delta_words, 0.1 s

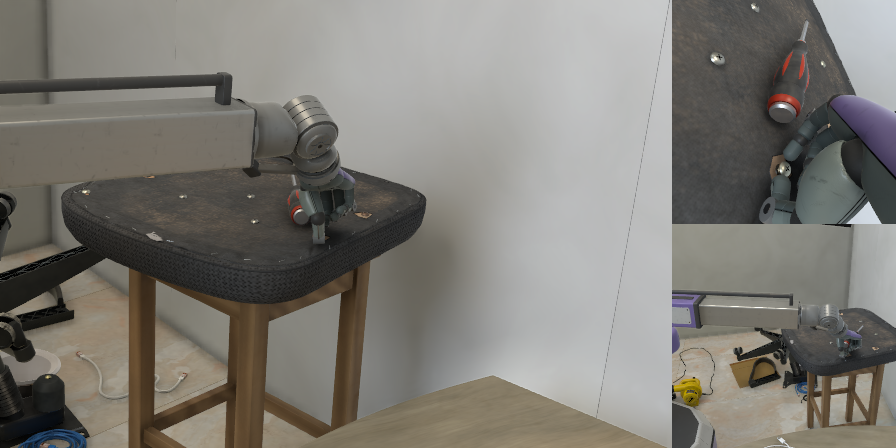R 20 585 1499, 19 98 -2, 8 0 100, 3, tips 17 32 104, 18 64 105, 6 36 86, -9 31 78, -18 33 69. Camera 783, 2 35 94, 100 -7 0

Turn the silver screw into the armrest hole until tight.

R right 0 tipaway 0 close 1t500500500i500500499m500500500r500500499l500500501
